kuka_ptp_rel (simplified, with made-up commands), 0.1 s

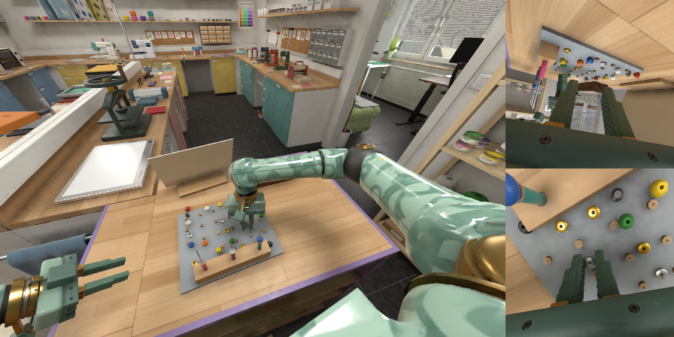R joints 76 37 -90 102 112 -99 115, 417 -148 43, -16 6 -99, 35 94 0, 14. L joints 89 72 -114 119 -54 27 101, 403 185 111, 21 -79 -57, 97 26 -1, 30. Torso joints 357. Base. Head -25 41. Camera 136 -36 552, 69 -32 -65, -43 -90 0

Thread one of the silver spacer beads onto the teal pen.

R: PTP_REL {A1 2.46, A2 1.23, A3 -0.21, A4 3.48, A5 2.54, A6 -1.21, A7 2.73}
R: GRIP(0.0)
